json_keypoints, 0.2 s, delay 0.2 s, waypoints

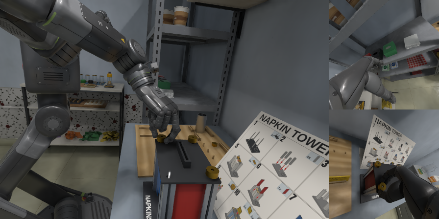R 247 -479 190, 0 0 -100, 57 -82 1, 23, tips 16 29 125, 24 66 126, 6 68 126, -10 43 56, -22 42 51. L 338 425 400, 0 0 -100, -100 0 0, 96, tips 15 12 123, 21 -106 124, 4 -106 125, -13 -107 122, -28 -104 102. Base. Camera 39 -859 399, 46 83 -30, 88 -46 9
{"right": {"points": [246.9, -478.3, 310.1, 235.1, -460.8, 190.0, 259.7, -496.4, 190.2], "thumb": [15.6, 28.8, 124.7], "index": [24.3, 66.2, 125.7], "middle": [6.5, 67.9, 125.8], "ring": [-9.9, 42.9, 55.9], "little": [-21.7, 41.6, 50.7]}, "left": {"points": [338.3, 425.2, 520.2, 280.3, 425.4, 400.2, 396.3, 425.5, 400.3], "thumb": [15.0, 12.0, 123.1], "index": [21.1, -105.6, 124.2], "middle": [4.0, -106.2, 125.3], "ring": [-12.6, -106.9, 121.5], "little": [-28.2, -104.4, 102.2]}, "base": [0.0, 0.0, 0.000]}

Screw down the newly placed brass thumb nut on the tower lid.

{"right": {"points": [246.9, -478.7, 310.2, 223.3, -469.2, 190.1, 271.3, -488.2, 190.3], "thumb": [15.6, 23.5, 124.7], "index": [23.6, 68.6, 125.8], "middle": [6.4, 70.3, 125.8], "ring": [-9.8, 40.4, 63.7], "little": [-21.8, 40.7, 56.4]}, "left": {"points": [338.6, 425.6, 520.2, 280.4, 425.4, 400.2, 396.4, 425.4, 400.1]}, "base": [0.2, -0.1, 0.000]}
